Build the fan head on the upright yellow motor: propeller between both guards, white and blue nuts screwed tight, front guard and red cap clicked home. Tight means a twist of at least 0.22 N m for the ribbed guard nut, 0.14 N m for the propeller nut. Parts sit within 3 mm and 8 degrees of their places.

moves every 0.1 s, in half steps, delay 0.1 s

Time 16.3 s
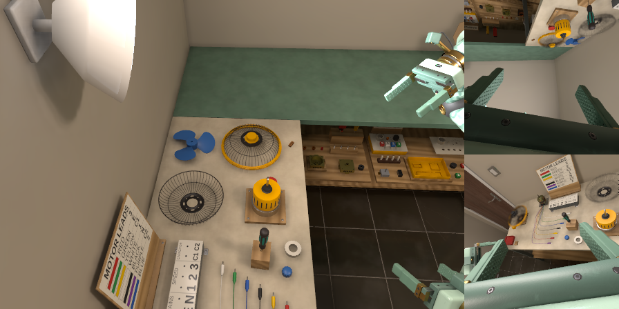C548 R603642419424549458475537590110e669680464 L600684336474549583405470488110e603686226

hold
B501498500
B503493501
R501500502 B506486503
L499500504 B510479504
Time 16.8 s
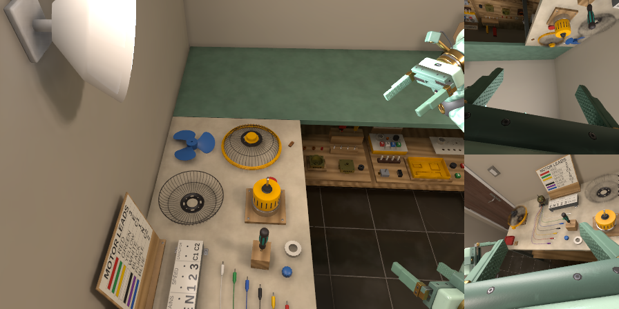C548 R602642421424549458475536590110e669680465 L599683337473549583405470487110e602686227

B513472505
B515466506
B518460507
B521455508
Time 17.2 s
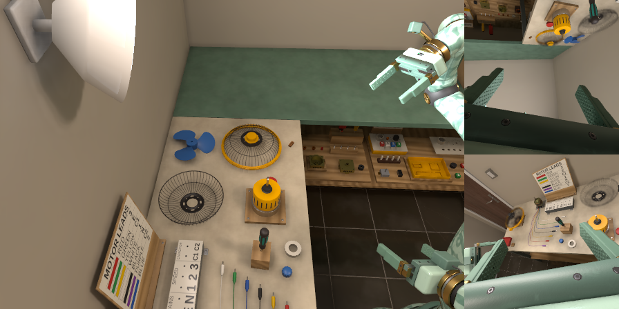C548 R595642433424549457473536589110e662680477 L594684349472549582406470486110e600686238

B523450509
B525446509
B526442510
B528440511
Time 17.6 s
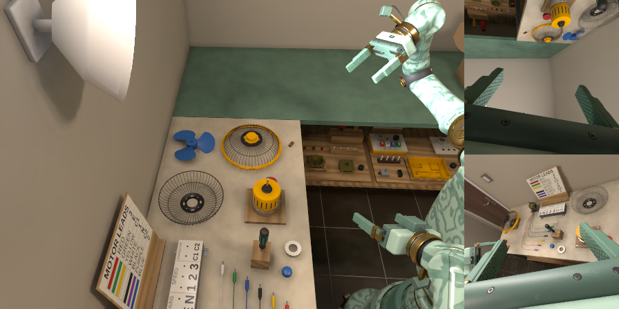C548 R582642457426549455470536588110e646680505 L583684373470549581406470483110e591686263

B529438511
B530436511
B530435512
B529436512
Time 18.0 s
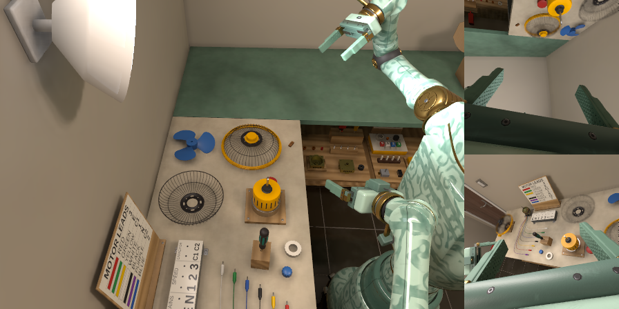C548 R568642479427549452468536587110e633680525 L572684395467549581407470480110e585686282

B529437511
B529438510
B527441510
B526444510
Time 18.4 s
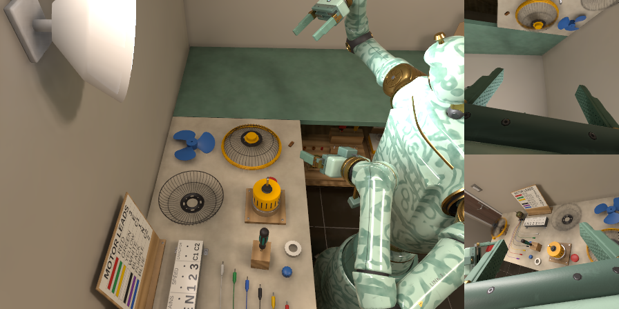C548 R552642503429549450465537586110e615680551 L559684419464549579407470477110e575686307

B524448510
B522452509
B519457507
B517463506
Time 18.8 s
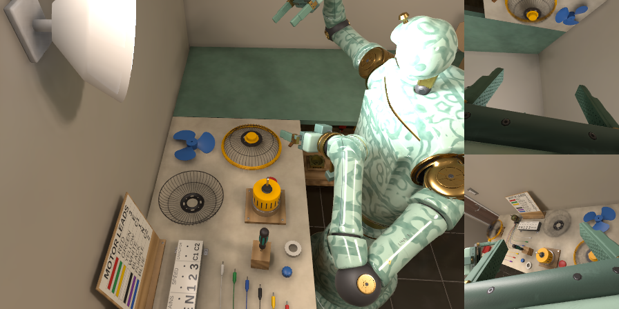C548 R537642524430549448462537585110e596680577 L546684441462550578408470474110e565686332

B514470505
B511476505
B508482503
B505489502
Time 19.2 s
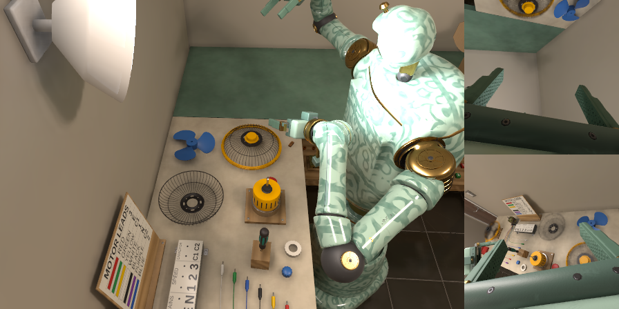C548 R530642533431549447461537584110e590680586 L540684449461550578408470473110e561686340

hold
hold
R502498493 L502498493
R496506493 L501492491499496496500
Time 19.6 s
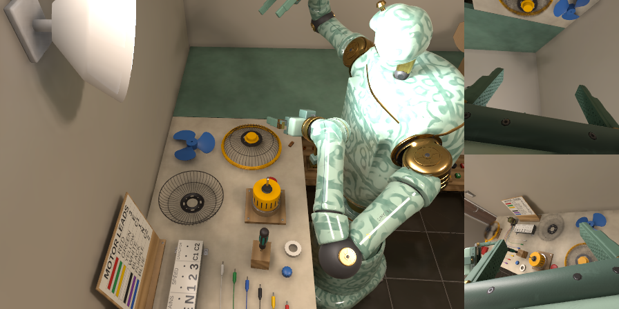C548 R529642534431549447461536584110e588680588 L540683450461549578408470473110e560686343

R491518490499502498500 L497484484496490489500
R483536478500502494500 L495474464493482479500
R474554464499502492500 L494468443490472470500
R468568458499504492500 L492464429488460464500
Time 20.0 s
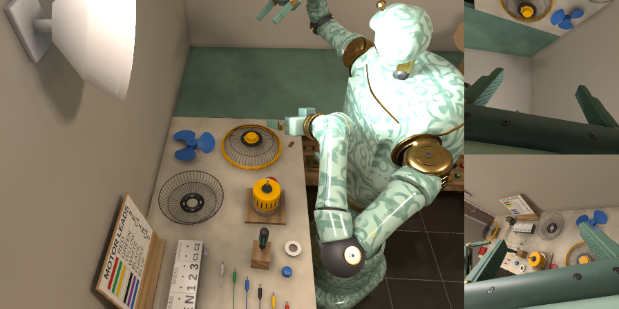C548 R526648530432551448463538585110e587681588 L539679445460557572409480464110e560682341

R465578457499506490489 L489464426487452460500
R463584457500508485500 L487468426487446460500
R463584457500508485490 L487470426486444462500
R465584457500510485500e482514491 L486472425485442467500
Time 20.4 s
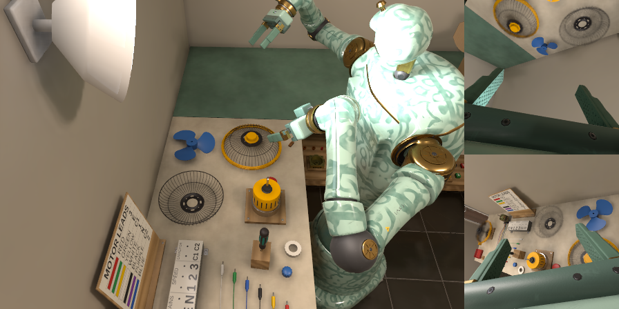C548 R518665521434558451471541587089e585687586 L537672429457575551424501434110e562667338

R465584457500510485490e475516487 L486474423485438473500
R465584457501510483500e465518484 L485474419487436479500
R465584457501512483490 L484474417488436483500
R465584457501512483500 L483480419488442487500
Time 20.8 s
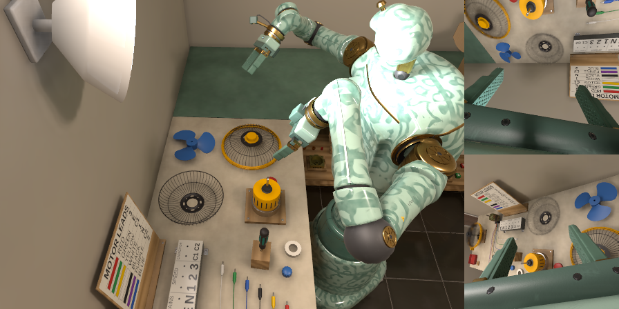C548 R510684511439565456483543588069e579690583 L534667412456587523462505408110e566654336

R464584459501514483490 L483486426489450491500
R464586461501514483500 L486492444492464494500
R464586459501514483490 L490496463495478497500
R464586459501514485500 L496498482
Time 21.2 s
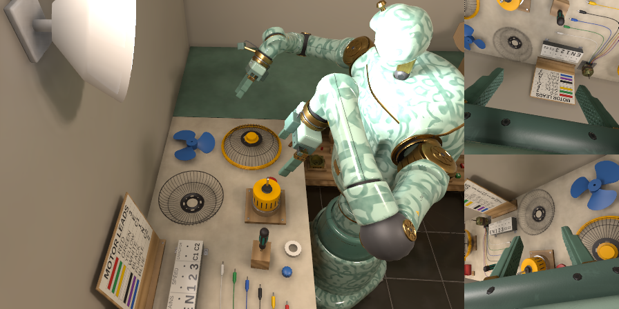C548 R502703502444573462498544590049e570698576 L531664398458591504493501400110e572646334

R464584459501514485496 L499500496498498501500
R464584459503516484500e461522456 L500500500
R464586461503516484500e461504464
R464586461502514487500e464500465
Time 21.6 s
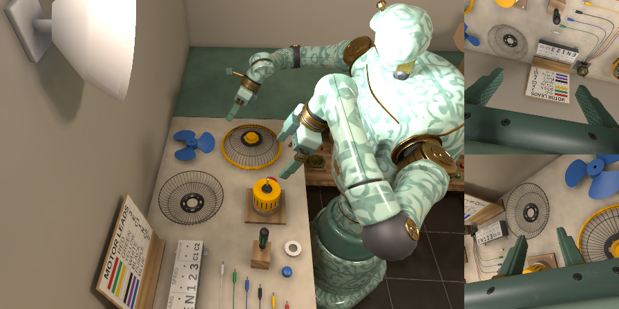C548 R493722493449581469513542590046e561705566 L530664397458591502495500400110e572645334

R464586461502514487500e462502460
R464586461502514487500e461500456
R464584461503512489500e460496454
R463584462503512491500e463500449
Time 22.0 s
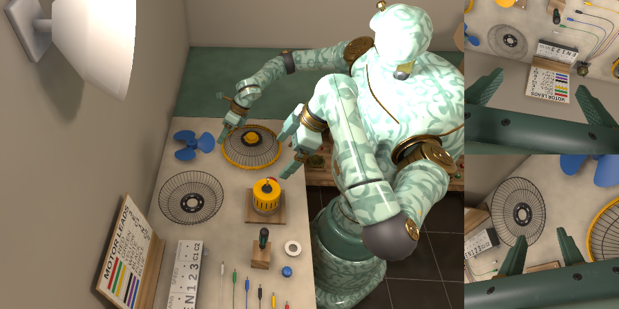C548 R485744483456587476527538589046e551705554 L530664397458591502495500400110e572645334

R463584463503512491500e467506443
R468576466502510493500e474508445
R474566472501508496500e478504452
R479546481501506497500e485504465
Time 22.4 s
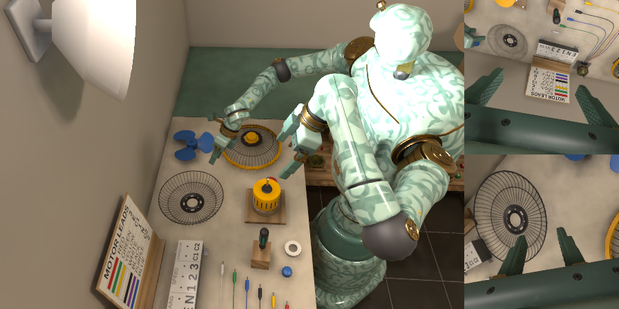C548 R478759476459589481535535587046e546706545 L530664397458591502495500400110e572645334

R487528492
R495512497
hold
hold
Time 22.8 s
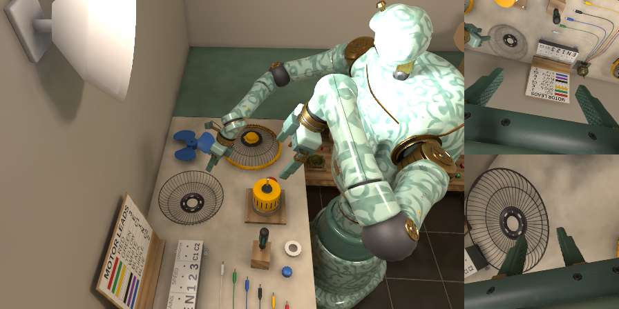C548 R476765474459590482536534587046e544707540 L530664397458591502495500400110e572645334

hold
hold
R498498501
hold
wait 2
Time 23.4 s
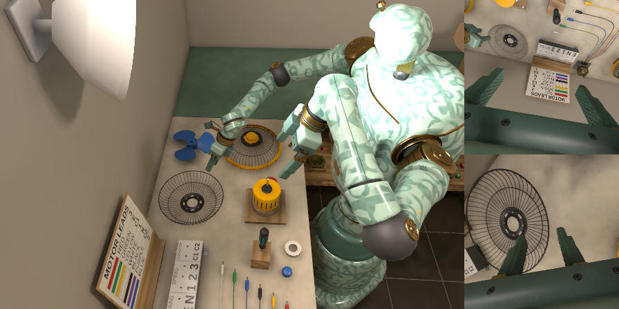C548 R476764474459590482537534587046e544707540 L530664397458591502495500400110e572645334

R499504504
R497510509
R494520513
R489528512
R485536505
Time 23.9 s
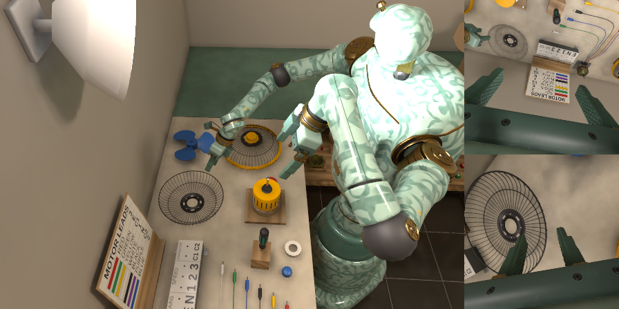C548 R475767475459590482537534587046e544708540 L530664397458591502495500400110e572645334

R483540499
R484540495
R483536493
R487528494500500500500
